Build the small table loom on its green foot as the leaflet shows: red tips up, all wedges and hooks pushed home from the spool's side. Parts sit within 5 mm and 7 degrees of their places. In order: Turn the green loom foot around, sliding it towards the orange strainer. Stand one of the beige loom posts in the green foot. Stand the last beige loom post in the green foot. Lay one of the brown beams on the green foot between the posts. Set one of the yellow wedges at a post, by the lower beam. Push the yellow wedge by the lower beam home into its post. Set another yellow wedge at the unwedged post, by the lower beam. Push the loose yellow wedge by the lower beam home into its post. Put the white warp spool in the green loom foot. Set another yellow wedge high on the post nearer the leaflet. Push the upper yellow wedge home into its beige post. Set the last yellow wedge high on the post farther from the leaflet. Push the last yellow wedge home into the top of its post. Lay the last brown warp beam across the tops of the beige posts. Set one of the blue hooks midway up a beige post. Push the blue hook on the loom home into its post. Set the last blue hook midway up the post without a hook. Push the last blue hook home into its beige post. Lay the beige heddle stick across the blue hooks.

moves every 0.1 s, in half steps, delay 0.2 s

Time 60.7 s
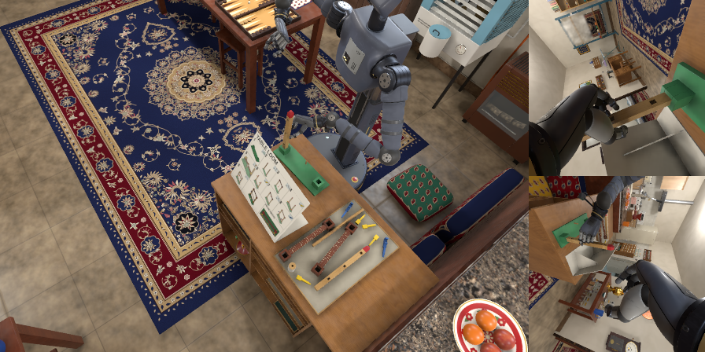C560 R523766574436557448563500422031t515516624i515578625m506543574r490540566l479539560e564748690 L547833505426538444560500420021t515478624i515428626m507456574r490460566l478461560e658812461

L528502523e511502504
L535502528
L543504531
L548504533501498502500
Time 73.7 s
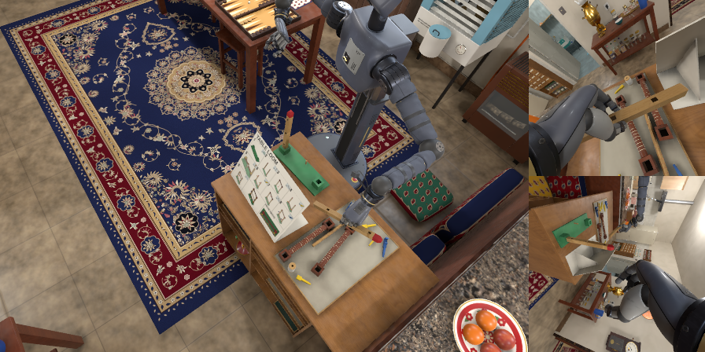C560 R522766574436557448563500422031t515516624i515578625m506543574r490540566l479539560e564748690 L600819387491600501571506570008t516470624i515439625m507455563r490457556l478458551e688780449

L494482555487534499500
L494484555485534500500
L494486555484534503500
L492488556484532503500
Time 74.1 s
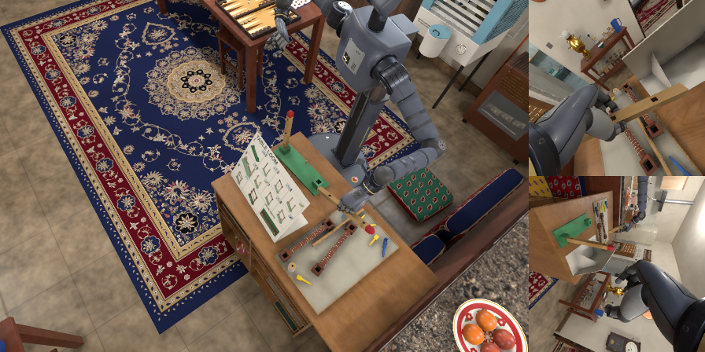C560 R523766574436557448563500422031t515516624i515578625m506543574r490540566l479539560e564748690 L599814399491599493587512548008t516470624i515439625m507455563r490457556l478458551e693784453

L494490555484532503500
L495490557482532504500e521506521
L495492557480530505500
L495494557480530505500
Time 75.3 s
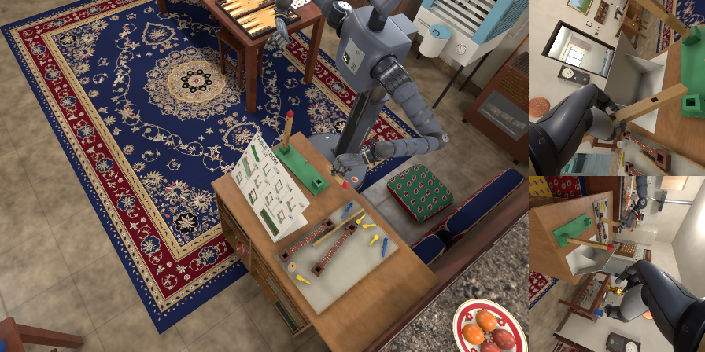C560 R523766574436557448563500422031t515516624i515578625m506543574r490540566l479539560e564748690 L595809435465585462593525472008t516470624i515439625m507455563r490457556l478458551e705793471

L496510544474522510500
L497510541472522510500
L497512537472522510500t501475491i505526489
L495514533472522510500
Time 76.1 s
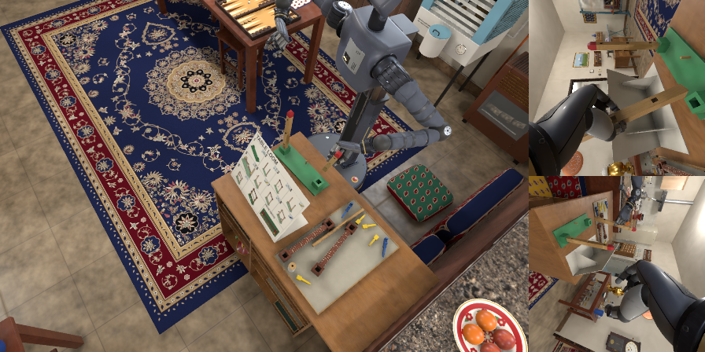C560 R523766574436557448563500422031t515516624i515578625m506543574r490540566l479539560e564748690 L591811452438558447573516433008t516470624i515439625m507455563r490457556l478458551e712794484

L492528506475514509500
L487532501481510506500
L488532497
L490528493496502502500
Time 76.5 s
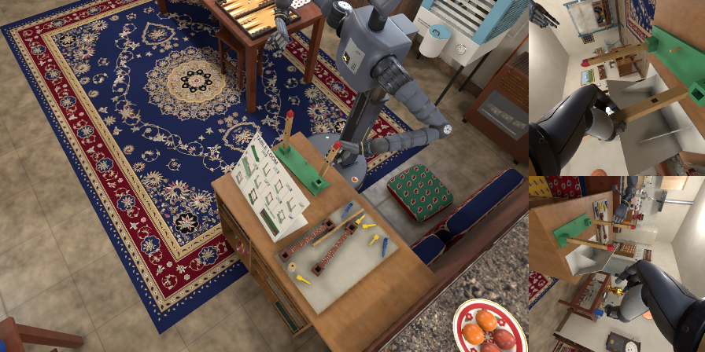C560 R523766574436557448563500422031t515516624i515578625m506543574r490540566l479539560e564748690 L590815455427541445563507423008t516470624i515439625m507455563r490457556l478458551e713794487

L495516494500502500500
L499506498
hold
hold
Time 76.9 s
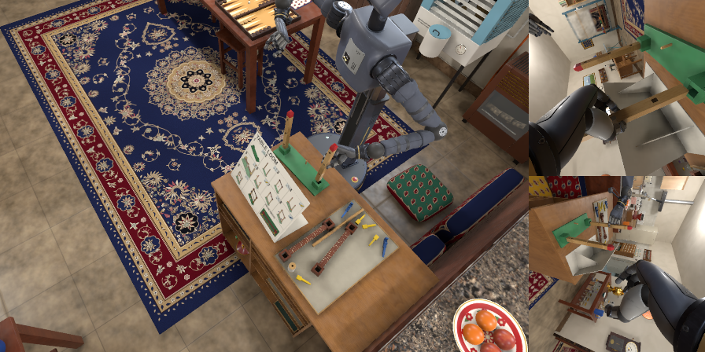C560 R522766574436557448563500422031t515516624i515578625m506543574r490540566l479539560e564748690 L587820454425537445561504421008t516470624i515439625m507455563r490457556l478458551e711798487

L500502500
hold
hold
hold
L500508500494502496500
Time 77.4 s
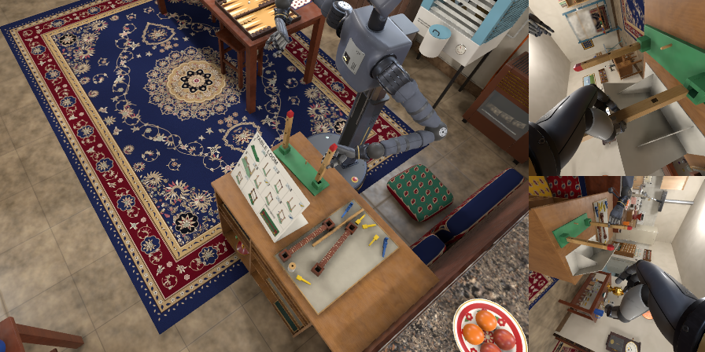C560 R522766574436557448563500422031t515516624i515578625m506543574r490540566l479539560e564748690 L587820454425537445561504421008t516470624i515439625m507455563r490457556l478458551e711798487

L500512500490502493500e503482477
L500510500493502494500e503482481
hold
hold
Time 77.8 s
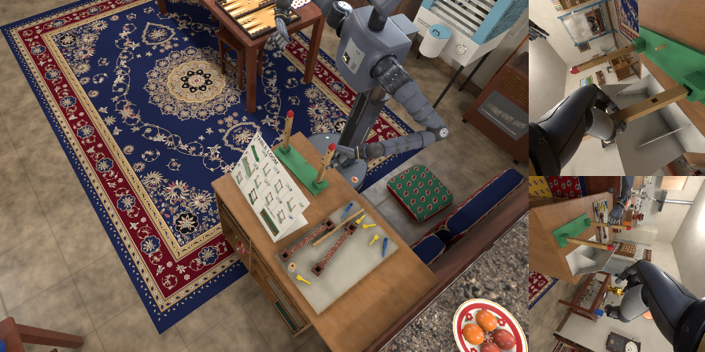C560 R523766574436557448563500422031t515516624i515578625m506543574r490540566l479539560e564748690 L587822454426537444560499420008t516470624i515439625m507455563r490457556l478458551e711796485

hold
hold
L502504499
hold
L503506501
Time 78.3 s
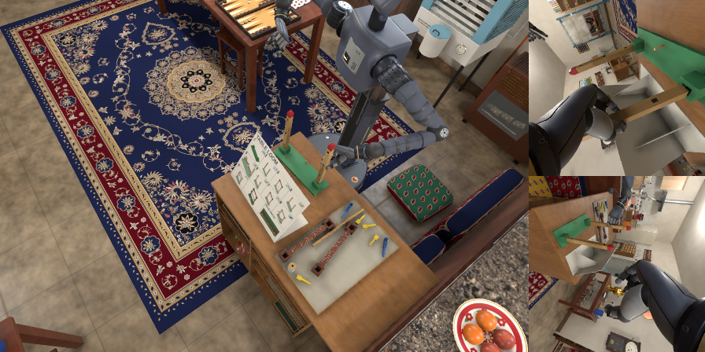C560 R523766574436557448563500422031t515516624i515578625m506543574r490540566l479539560e564748690 L587822454426537444559498420008t516470624i515439625m507455563r490457556l478458551e711796484

L501506502
L500508500
L500510500
L502510499t500474490
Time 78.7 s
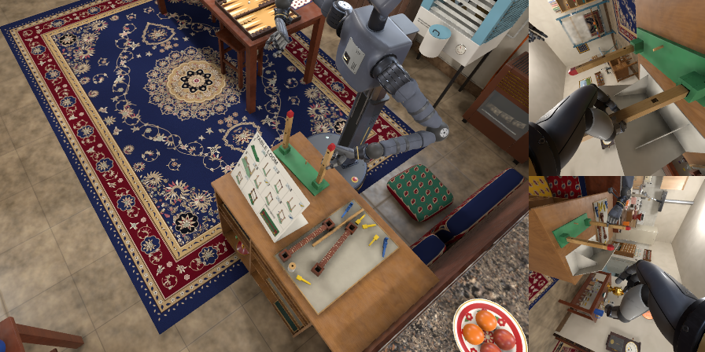C560 R523766574436557448563500422031t515516624i515578625m506543574r490540566l479539560e564748690 L587822454426537444559498420008t516470624i515439625m507455563r490457556l478458551e711796485

L502510499
hold
hold
hold
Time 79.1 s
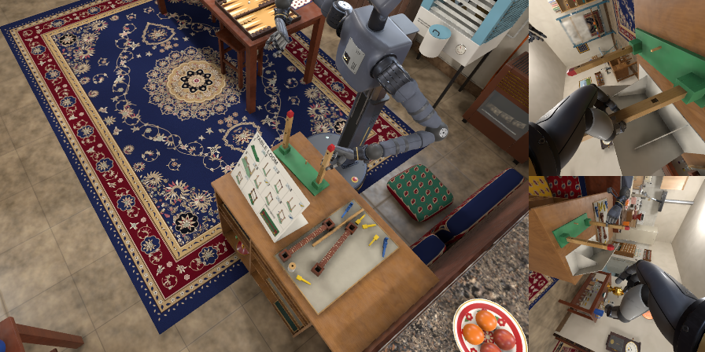C560 R523766574436557448563500422031t515516624i515578625m506543574r490540566l479539560e564748690 L587824454426538444560498420008t515470624i515439625m507455563r490457556l478458551e711797485

L500514500
L500526500
L500530500
L500530500
L500528500
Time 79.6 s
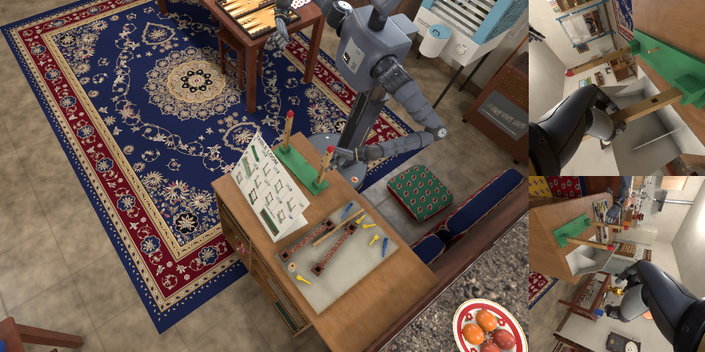C560 R523766574436557448563500422031t515516624i515578625m506543574r490540566l479539560e564748690 L587827454426537444560498420008t515470624i515439625m507455563r490457556l478458551e710798486

L500524500
L500514500
hold
L502506499501498497500
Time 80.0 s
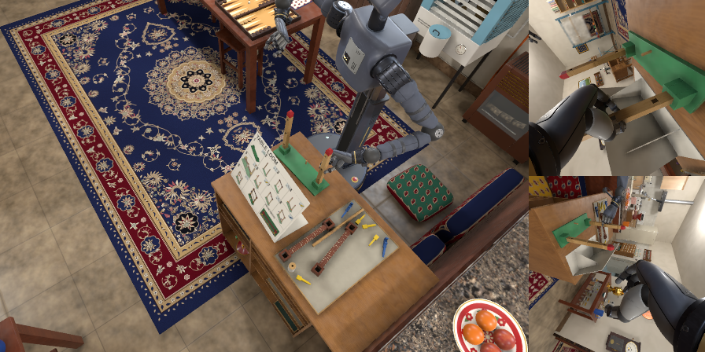C560 R523766574436557448563500422031t515516624i515578625m506543574r490540566l479539560e564747690 L587832454426537444560498420008t515470624i515439625m507455563r490457556l478458551e709801489

hold
hold
hold
Lt502481494i504520492
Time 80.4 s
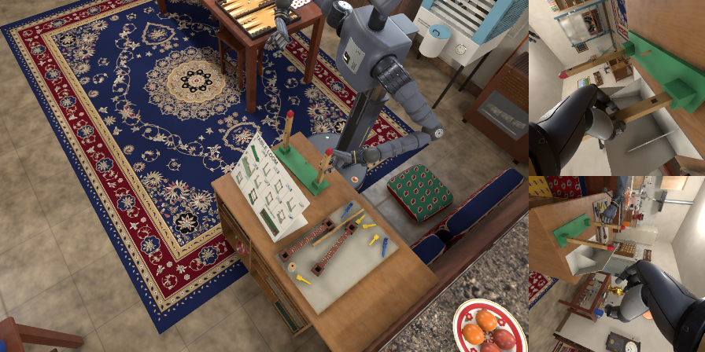C560 R523766574436557448563500422031t515516624i515578625m506543574r490540566l479539560e564747690 L587832455427538444560498420008t515470624i515439625m507455563r490457556l478458551e709801488

Lt500493498i501507498
Lt500501500i500499500
Lt500502500i499498500
Lt500503500i499497500
Lt501504500i500496500
Lt501508500i500491500m500502503r500502504l500502504
Lt500505500i500493500m500501503r500501503l500501503
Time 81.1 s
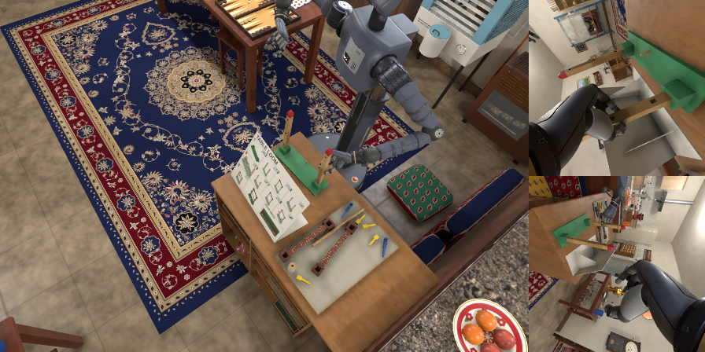C560 R523766574436557448563500422031t515516624i515578625m506543574r490540566l479539560e564748690 L587833454427538444560498420012t514472624i515436626m507455563r490457556l478458551e709801488

Lt500503500m499501508r500502507l501502506
Lm499501507r500500504
Lm499500506r500500504l500500503
Lm500500502r500500502l500500502
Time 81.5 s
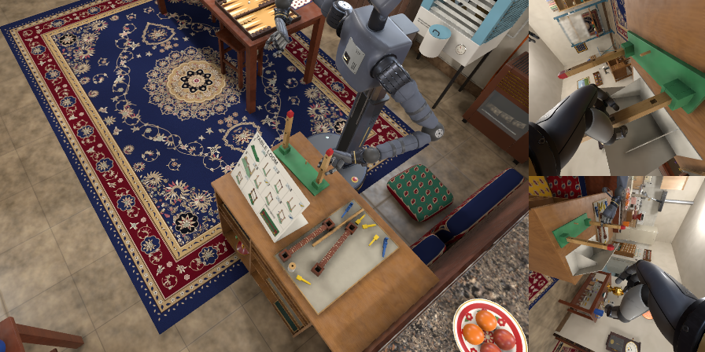C560 R523766574436557448563500422031t515516624i515578625m506543574r490540566l479539560e564748690 L587833454427538444560498420021t515479624i515428626m507456567r490459560l478460554e709801488

Lm500500502r500500502l500500502
Lm500500502
Lr500500502
Lr500501501
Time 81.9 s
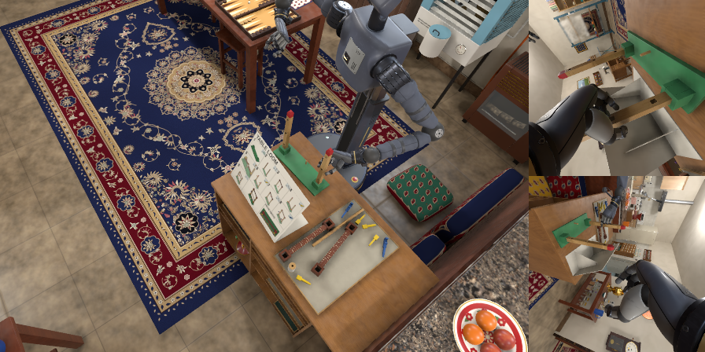C560 R523766574436557448563500422031t515516624i515578625m506543574r490540566l479539560e564748690 L587833454427538444560498420021t515479624i515428626m506457572r490459564l478460558e709801488

Lr500501501
hold
hold
L509504505t500501500i500499499
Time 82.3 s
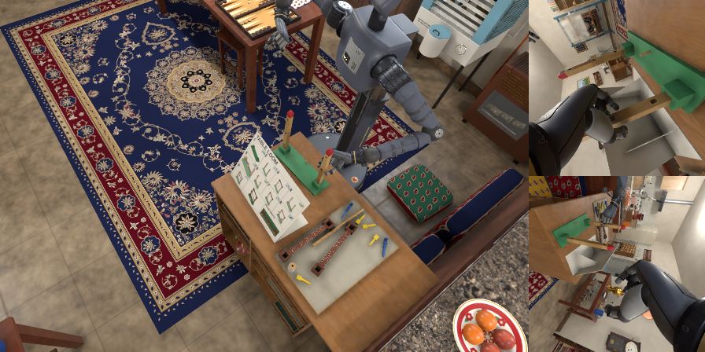C560 R523766574436557448563500422031t515516624i515578625m506543574r490540566l479539560e564748690 L587833454427538444560498420021t515479624i515428626m506457574r490459566l478460559e709801488

L517504512
L527502521i500499500
L536500527
L543498533
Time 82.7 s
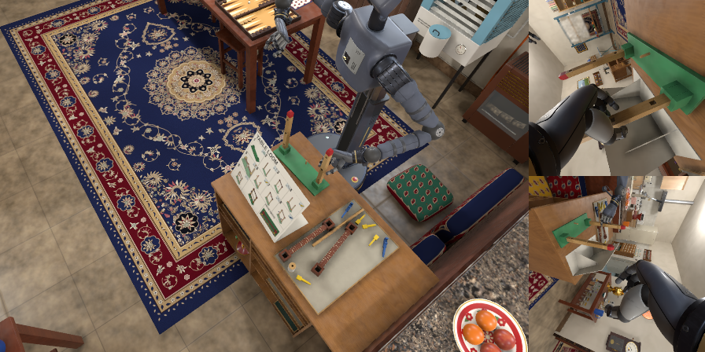C560 R522766574436557448563500422031t515516624i515578625m506543574r490540566l479539560e564748690 L589833456427538444560498420022t515479624i515427625m506457574r490460566l478460559e710800490

L548492533
L562480531498504501500e531478589
L574472519496506500500e517490615
L566490486497500503500e489518602
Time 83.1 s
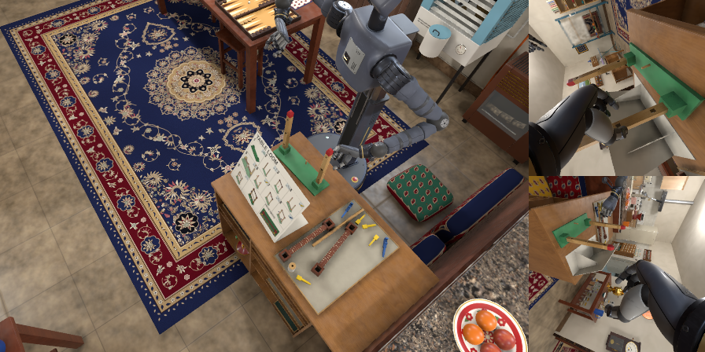C560 R523766574436557448563500422031t515516624i515578625m506543574r490540566l479539560e564748690 L598831463427538444560498420023t515480624i515426625m506457574r490460566l478460559e717796502

L549514454502492510500e472534561
L532530440511482515500
L521536440516476517500
L515536445519474518500
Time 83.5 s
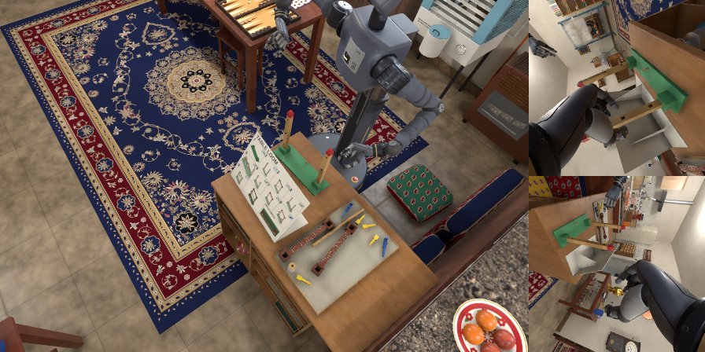C560 R523766575436557448563500422031t515516624i515578625m506543574r490540566l479539560e564748690 L612829461426535443561499420023t515480624i515426625m506457574r490460566l478460559e715799523

L512532449519474518500
L510530449519474518500
L508530450521472517500e470528502
L504530450523472516500e473524499
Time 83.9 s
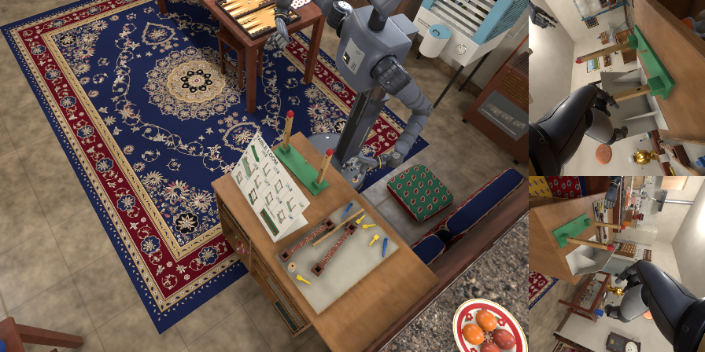C560 R523766574436557448563500422031t515516624i515578625m506543574r490540566l479539560e564748690 L616836448432534434573518434023t515480624i515426625m506457574r490460566l478460559e707808526

L503528453521474517500e470524501
L504524456521474517500
L503522457523474516500
L500522461520474515500
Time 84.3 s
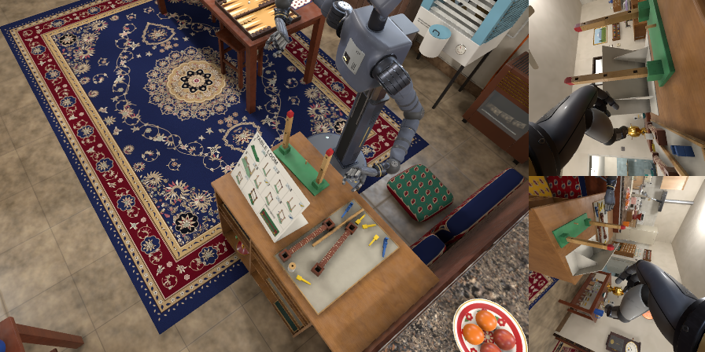C560 R523765574436557448563500422031t515516624i515578625m506543574r490540566l479539560e564748690 L617842436442537427581538454023t515480624i515426625m506457574r490460566l478460559e700814526

L498520461520474515500
L496516462523474516500
L495512465523474516500
L496512467522474514500e486510498
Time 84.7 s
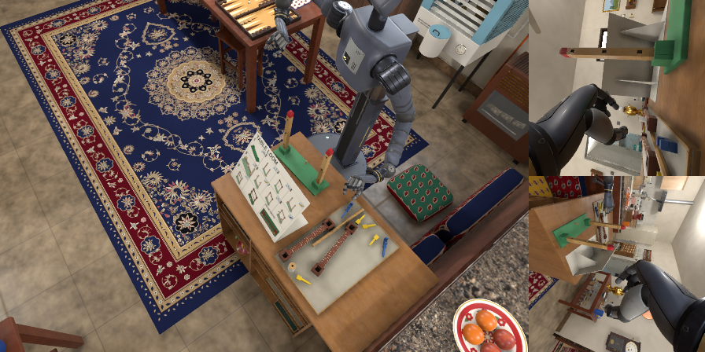C560 R523766574436557448563500422031t515516624i515578625m506543574r490540566l479539560e564748690 L618846427452542423581554478023t515480624i515426625m506457574r490460566l478460559e692819526

L495510469522474514500e487508495
L493508470522474514500e487508495
L493508470522474514500e488506492
L491506471522474514500e492504488
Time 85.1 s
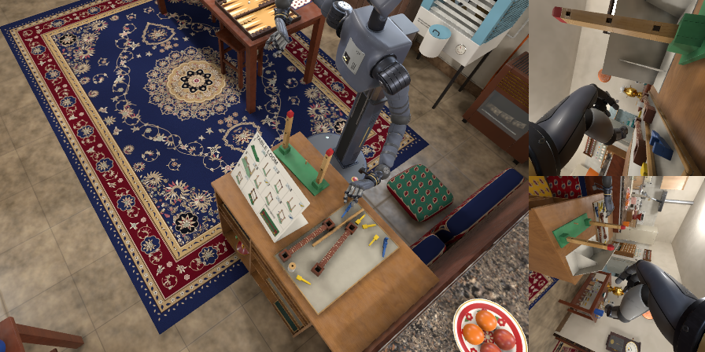C560 R523766574436557448563500422031t515516624i515578625m506543574r490540566l479539560e564748690 L617849419461551423576565505023t515480624i515426625m506457574r490460566l478460559e687822525

L491504471522472514500e497504484
L492504473522472514500e502502479
L491502475520476515500
L495502485510486508500
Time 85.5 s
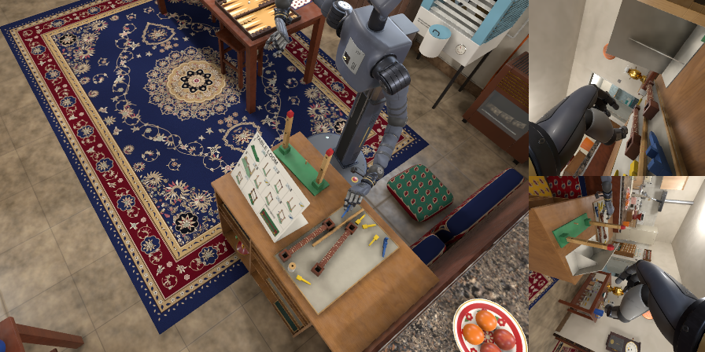C560 R523766574436557448563500422031t515516624i515578625m506543574r490540566l479539560e564748690 L616850413471560426565570531023t515480624i515426625m506457574r490460566l478460559e684824523

L498502496503496503500
hold
hold
hold
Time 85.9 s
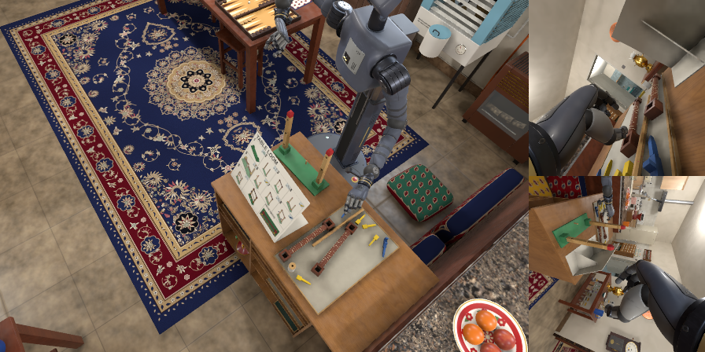C560 R522766574436557448563500422031t515516624i515578625m506543574r490540566l479539560e564748690 L615850410475565428555570545023t515480624i515426625m506457574r490460566l478460559e683825520

hold
L497504488509488505500
L492504477518476511500
L489502474522474514500
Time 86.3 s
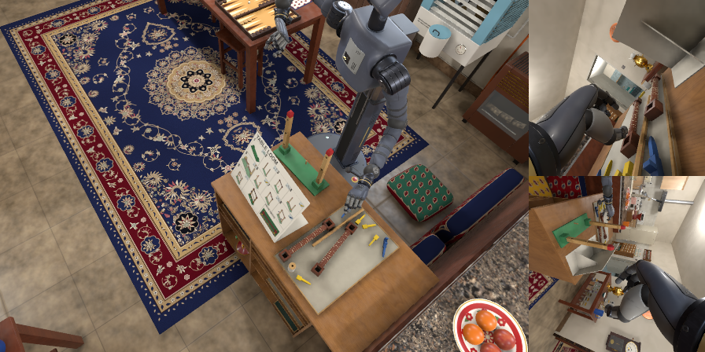C560 R523766574436557448563500422031t515516624i515578625m506543574r490540566l479539560e564748690 L615850410475566429554570546023t515480624i515426625m506457574r490460566l478460559e684825520

L489502474524474513500e517492444
L491500475524472513500e508494444
L491498475522472514500
L489498476522474514500
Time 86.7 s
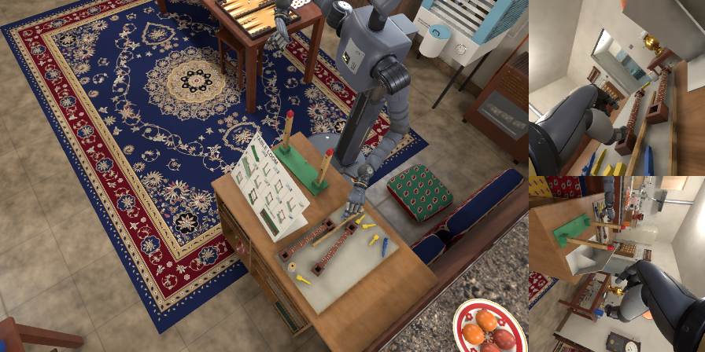C560 R522766574436557448563500422031t515516624i515578625m506543574r490540566l479539560e564748690 L613850404482575436536565567023t515480624i515426625m506457574r490460566l478460559e684824511

L489500474522474514500
L489500474522474514500
L489500474522472514500
L490500474521472512500e443512475
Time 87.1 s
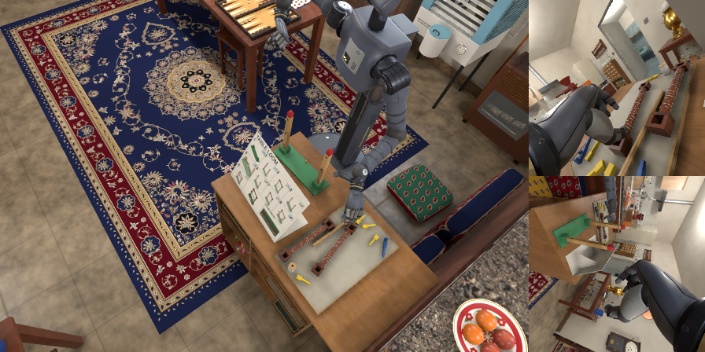C560 R523766574436557448563500422031t515516624i515578625m506543574r490540566l479539560e564748690 L610850399485583446513556582023t515480624i515426625m506457574r490460566l478460559e679826503

L491500475521474512500e431514483
L489500476522474514500e428510482
L489500474524472513500e433504473
L490500472521472512500
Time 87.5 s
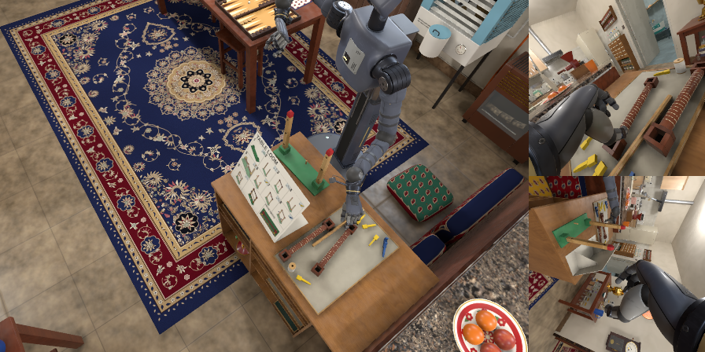C560 R523766574436557448563500422031t515516624i515578625m506543574r490540566l479539560e564748690 L608850394485590458490541591023t515480624i515426625m506457574r490460566l478460559e667829499

L491502471521472512500
L492502473521472512500
L491502471521472512500
L493504470522472514500e433484464
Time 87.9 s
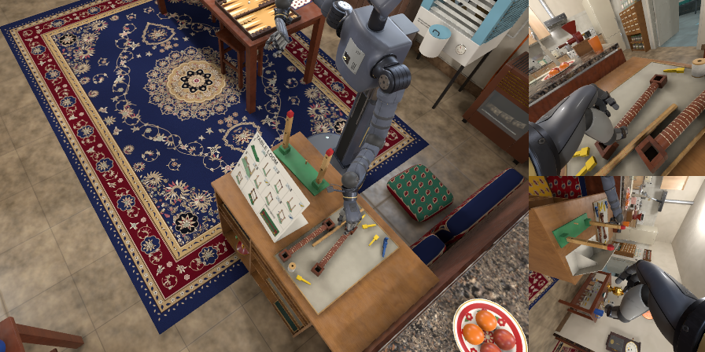C560 R523766574436557448563500422031t515516624i515578625m506543574r490540566l479539560e564748690 L606850388483594470467523591023t515480624i515426625m506457574r490460566l478460559e652829492

L491504471522474514500e419480471
L491506471521472512500e416474470
L491506469519472513500e417464467
L492510468519472513500e424458464
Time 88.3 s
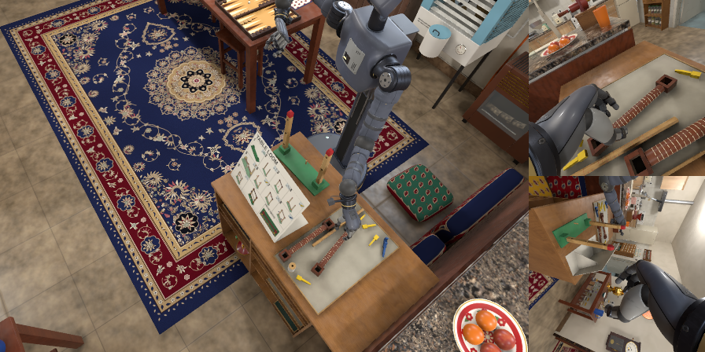C560 R523766574436557448563500422031t515516624i515578625m506543574r490540566l479539560e564748690 L604851382478596482447503585023t515480624i515426625m506457574r490460566l478460559e637825485

L493512470519474513500e434454460
L493516470518476511500e448454458
L493520470513480509500e467458456
L496522476507488506500
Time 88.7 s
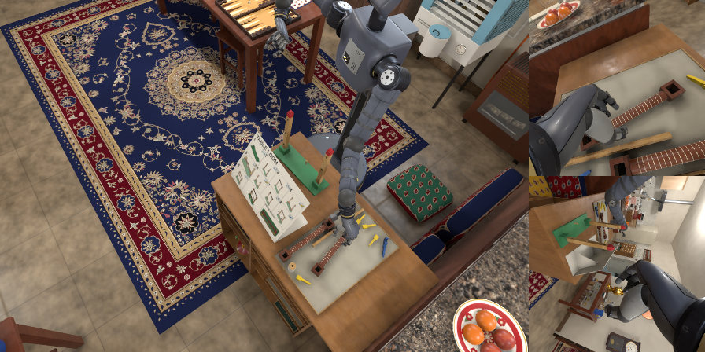C560 R522766574436557448563500422031t515516624i515578625m506543574r490540566l479539560e564748690 L602853376470595492431485571023t515480624i515426625m506457574r490460566l478460559e621817477

L497524484
L499516492
hold
hold
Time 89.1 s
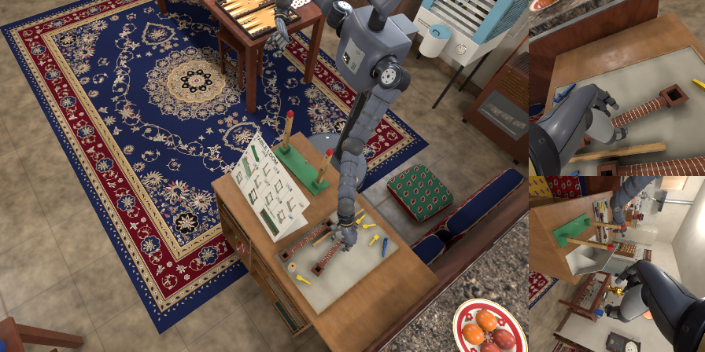C560 R523766574436557448563500422031t515516624i515578625m506543574r490540566l479539560e564748690 L600857371467594494427479565023t515480624i515426625m506457574r490460566l478460559e617810470

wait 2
L500520500
L500536500
L500540500
L502536499
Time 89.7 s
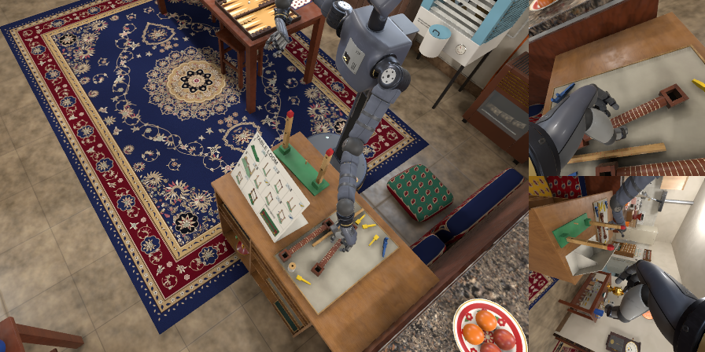C560 R523766574436557448563500422031t515516624i515578625m506543574r490540566l479539560e564748690 L600859371468594494427479565023t515480624i515426625m506457574r490460566l478460559e617810470

L502526499
L500516500
hold
L498506501
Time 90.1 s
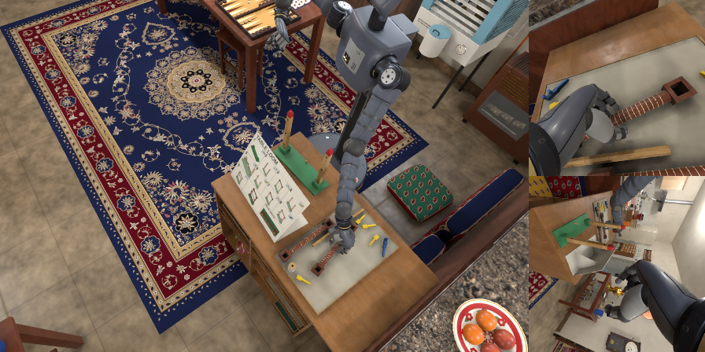C560 R523766574436557448563500422031t515516624i515578625m506543574r490540566l479539560e564748690 L600866371468594494427479565023t515480624i515426625m506457574r490460566l478460559e618811469

hold
hold
Lt500495500i499505500
Li500505500
Li500505500
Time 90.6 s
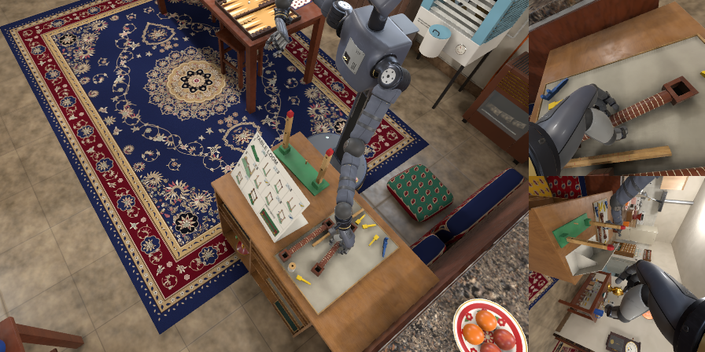C560 R523766574436557448563500422031t515516624i515578625m506543574r490540566l479539560e564748690 L601866371468594493427479565023t515480624i515427625m506457574r490460566l478460559e619811469

Lt500497500i500506500
Lt500497500i500505500
Lt500497500i500505500
Lt500497500i500506500
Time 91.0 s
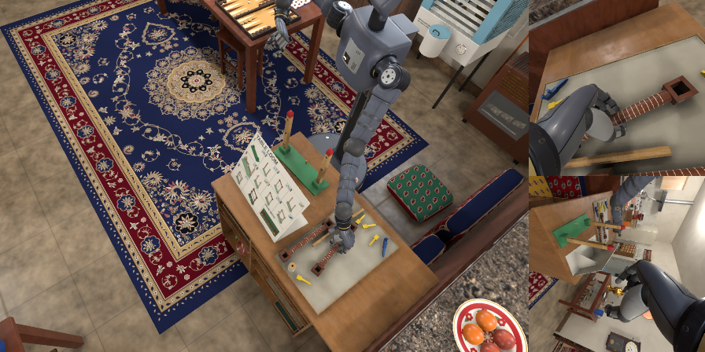C560 R523766574436557448563500422031t515516624i515578625m506543574r490540566l479539560e564748690 L600867372468594494427479565014t515474624i515433626m506457574r490460566l478460559e619811469

Lt500496500i500501500
Lt500496499i500506498
Lt501486496i502515495m500500498r500500498l501500498
Lt502477492i504524490m500500497r500500497
Lt502482494i503519493m500500497l501500497
Lt501490497i502511497m500500497r500500497
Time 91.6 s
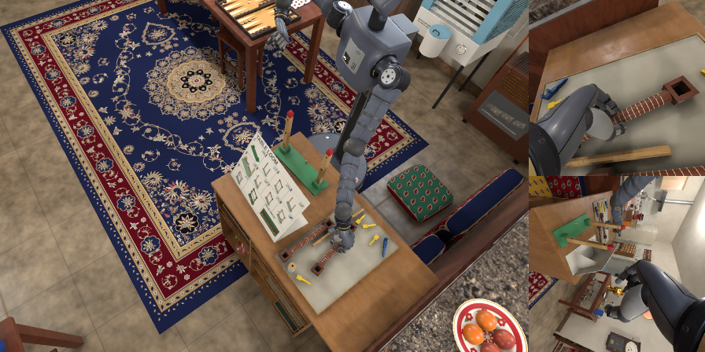C560 R523766574436557448563500422031t515516624i515578625m506543574r490540566l479539560e564748690 L600867372468594494427479565010t515472624i515437625m506457574r490460566l478460559e619811469

Lm500500497r500500497l501500498
Lt501489497m500500497l500500498
Lm500500497r500500497l500500498
hold
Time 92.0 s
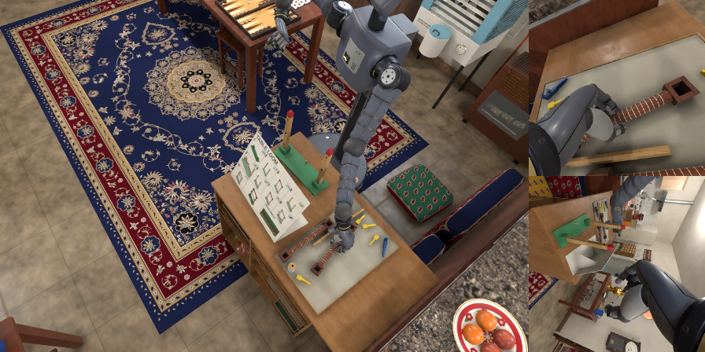C560 R523766574436557448563500422031t515516624i515578625m506543574r490540566l479539560e564748690 L600867372468594494427479565010t515472624i516437625m506457569r490460561l479460555e619811469

Lm500500497r500499497l500499498
L500498500
L500492500m500500497r500499498l500499498
L500480500
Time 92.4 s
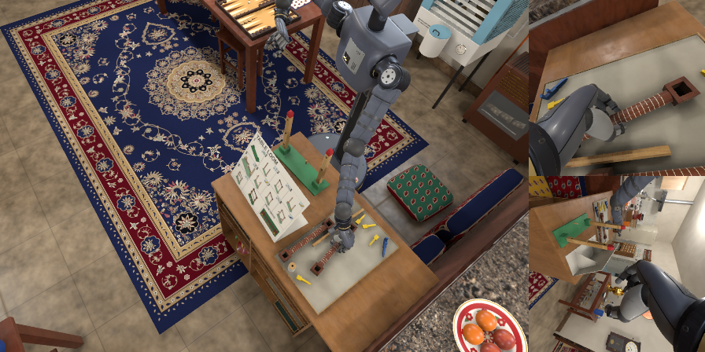C560 R523766574436557448563500422031t515516624i515578625m506543574r490540566l479539560e564748690 L600867372468594494427479565010t515472624i516437625m506456566r490459558l479460553e619811469

L500464500
L500452500m500499499r499499499l500499499
L500444500t501486496i502514495
L500456500t501483495i502516494m500499499
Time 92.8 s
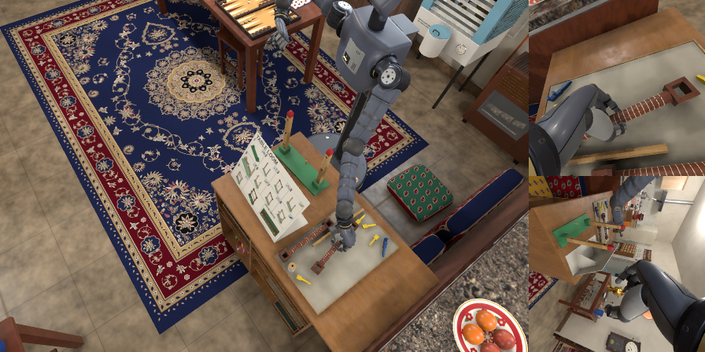C560 R523766574436557448563500422031t515516624i515578625m506543574r490540566l479539560e564748690 L600861372468594494427479565010t515472624i516437625m506456564r490459557l478459552e618811470

L500480500t502481494i503519493r500498499
Lt503478493i504521492
Lt503476492i504523491
Lt503475491i504524490
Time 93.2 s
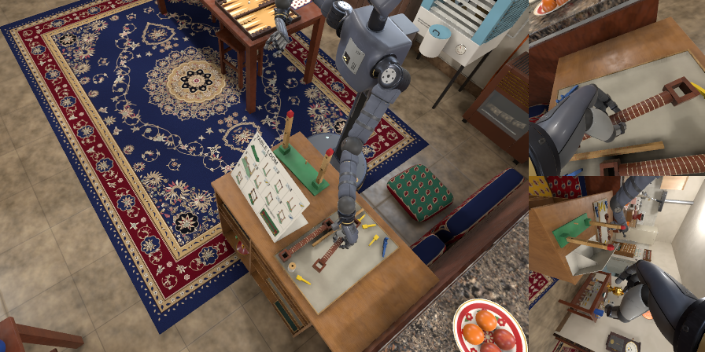C560 R523766574436557448563500422031t515516624i515578625m506543574r490540566l479539560e564748690 L600853372468594494427479565010t515471624i516438625m506455563r490457556l478458551e616810470

hold
hold
Lt506476492i494524489
L501500497t512478492i492524488
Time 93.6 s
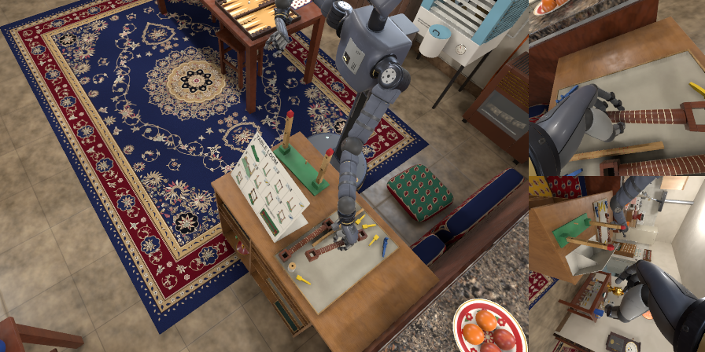C560 R523766574436557448563500422031t515516624i515578625m506543574r490540566l479539560e564748690 L600853371468594494427479565006t511469623i528440625m506455563r490457556l478458551e616810470

L499486494
L495466485497500499500t515477492i498525489
L492450467493500499500i504523491
L489440452487498501500t502474490i504522491
